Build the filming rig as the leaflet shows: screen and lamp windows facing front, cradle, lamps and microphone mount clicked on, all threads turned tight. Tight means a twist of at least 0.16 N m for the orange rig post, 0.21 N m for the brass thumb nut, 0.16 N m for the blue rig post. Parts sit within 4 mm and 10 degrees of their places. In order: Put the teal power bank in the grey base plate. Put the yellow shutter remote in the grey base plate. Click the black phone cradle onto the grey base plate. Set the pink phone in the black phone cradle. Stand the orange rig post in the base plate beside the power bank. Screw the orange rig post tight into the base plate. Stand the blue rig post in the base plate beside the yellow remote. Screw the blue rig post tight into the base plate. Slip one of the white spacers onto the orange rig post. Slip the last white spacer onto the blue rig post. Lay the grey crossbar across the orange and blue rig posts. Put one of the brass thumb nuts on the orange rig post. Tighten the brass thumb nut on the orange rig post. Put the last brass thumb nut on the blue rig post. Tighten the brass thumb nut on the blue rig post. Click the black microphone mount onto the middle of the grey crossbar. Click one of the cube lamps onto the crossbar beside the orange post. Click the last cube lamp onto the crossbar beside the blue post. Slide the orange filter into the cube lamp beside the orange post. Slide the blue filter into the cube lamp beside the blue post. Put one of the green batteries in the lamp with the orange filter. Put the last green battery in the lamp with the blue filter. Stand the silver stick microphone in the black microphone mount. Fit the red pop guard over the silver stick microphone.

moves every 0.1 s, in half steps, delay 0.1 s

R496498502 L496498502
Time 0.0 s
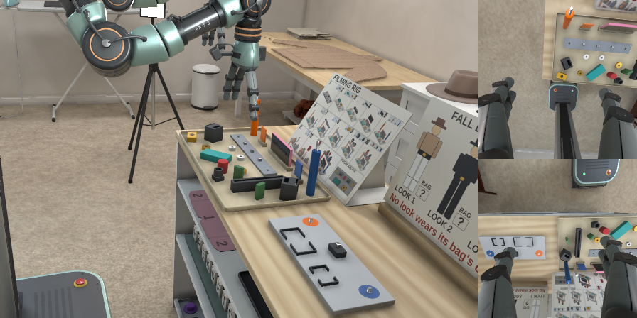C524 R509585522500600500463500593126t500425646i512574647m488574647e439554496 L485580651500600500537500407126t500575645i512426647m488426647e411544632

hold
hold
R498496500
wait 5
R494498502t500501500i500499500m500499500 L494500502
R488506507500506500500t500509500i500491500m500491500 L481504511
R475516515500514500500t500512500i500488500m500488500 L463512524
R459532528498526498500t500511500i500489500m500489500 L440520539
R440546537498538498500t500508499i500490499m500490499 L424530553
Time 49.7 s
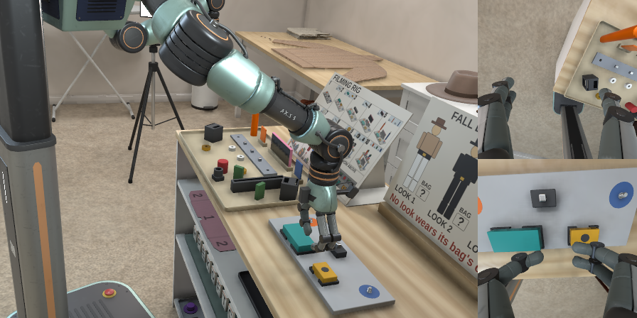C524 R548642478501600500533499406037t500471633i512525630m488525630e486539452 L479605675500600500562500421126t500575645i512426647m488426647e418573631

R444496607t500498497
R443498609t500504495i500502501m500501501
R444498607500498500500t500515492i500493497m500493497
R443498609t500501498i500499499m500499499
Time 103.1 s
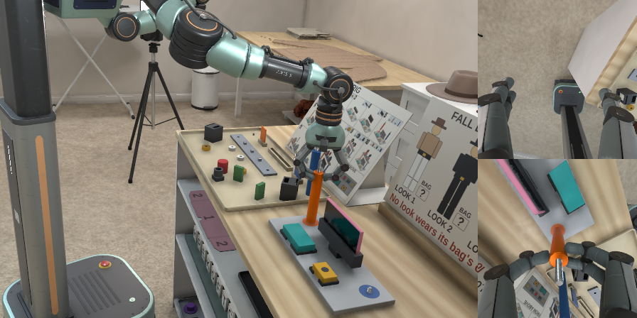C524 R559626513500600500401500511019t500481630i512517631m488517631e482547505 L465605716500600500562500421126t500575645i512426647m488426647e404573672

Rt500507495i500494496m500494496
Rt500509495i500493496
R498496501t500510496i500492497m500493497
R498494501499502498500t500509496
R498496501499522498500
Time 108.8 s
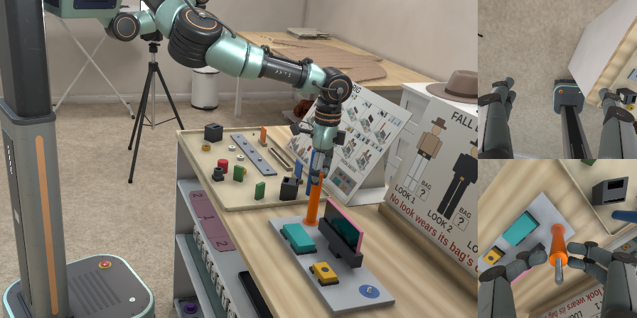C524 R558626512500600500500500600026t500478629i512521631m488521631e481546504 L465605716500600500562500421126t500575645i512426647m488426647e404573672

R498496501499388498500
R496496501499388498500
R496496501498386501500
R498496501498386501500
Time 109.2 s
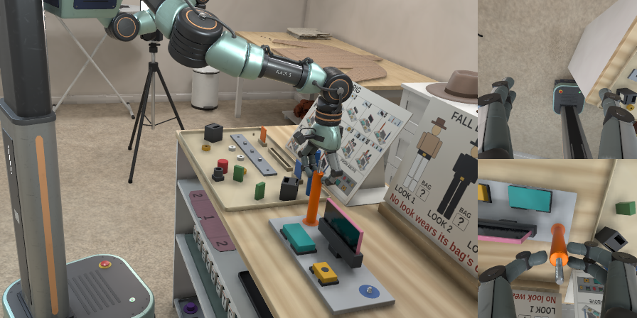C524 R559626512501600500433500575026t500478629i512521631m488521631e481546504 L465605716500600500562500421126t500575645i512426647m488426647e404573672

R499498502500396500500t500505501i500495500m500495500
R496498501500414500500
R496498501499442498500t500505500i500495500m500495500
R496496501499472498500t500503500i500500499m500500499
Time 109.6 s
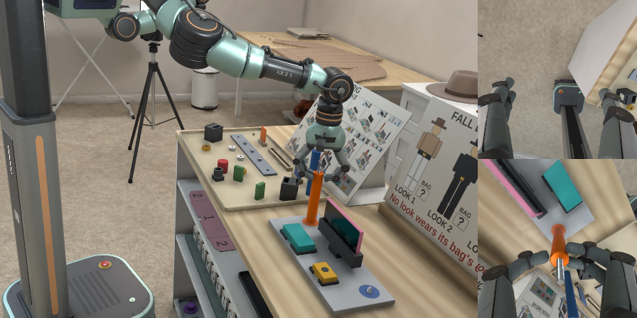C524 R559626513500600500401500514019t500482630i512518631m488517631e482547505 L465605716500600500562500421126t500575645i512426647m488426647e404573672

Rt500500499i500497498m500498499
Rt500506496i500493496m500494497
Rt500511493i500489495m500489495
R498496499500514500500t500512492i500488494m500489494
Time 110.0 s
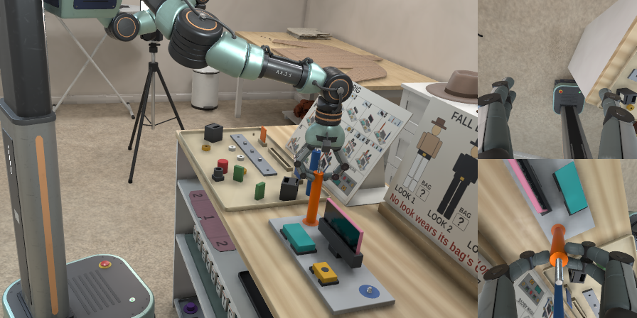C524 R559626513501600500400501507017t500483629i512517630m488517630e481547504 L465605716500600500562500421126t500575645i512426647m488426647e404573672

R498496499500538500500i500487494m500488494
R498496499500566500500t500512493
R498496499499592498500
R497496497499608498500
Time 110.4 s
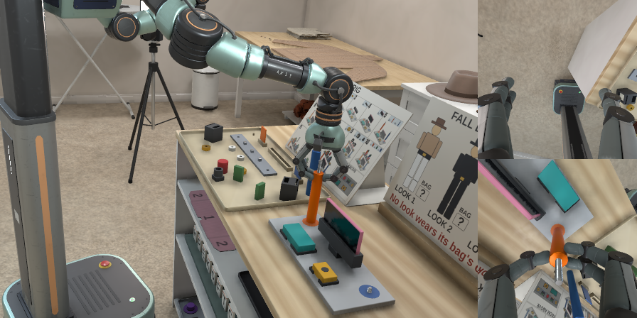C524 R559626513500600500414500550017t500483629i512517631m488517630e482547505 L465605716500600500562500421126t500575645i512426647m488426647e404573672

R497496497500612500500
R497496497500614500500
R497496497498612499500
R497496497498612499500
